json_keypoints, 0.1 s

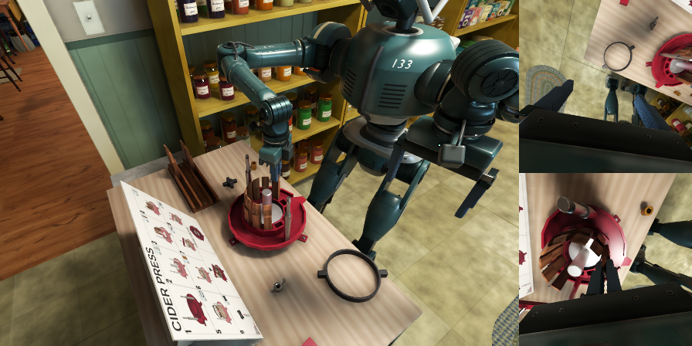R 418 -81 919, 0 0 -100, -94 -34 0, 6. L 400 269 1096, -1 0 -100, 0 -100 0, 110. Base. Camera 828 327 1438, -49 -57 -66, -74 67 -4
{"right": {"points": [417.7, -80.5, 1039.0, 430.0, -76.1, 919.0, 405.4, -85.0, 919.0]}, "left": {"points": [401.4, 268.9, 1216.0, 400.6, 203.9, 1095.9, 400.3, 333.9, 1096.0]}, "base": [0.0, 0.0, 0.000]}

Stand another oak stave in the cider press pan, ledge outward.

{"right": {"points": [417.7, -80.5, 1032.9, 427.2, -77.2, 912.9, 408.2, -84.0, 912.9]}, "left": {"points": [401.3, 268.8, 1216.0, 400.5, 203.9, 1096.0, 400.2, 333.9, 1096.1]}, "base": [-0.1, -0.1, 0.000]}
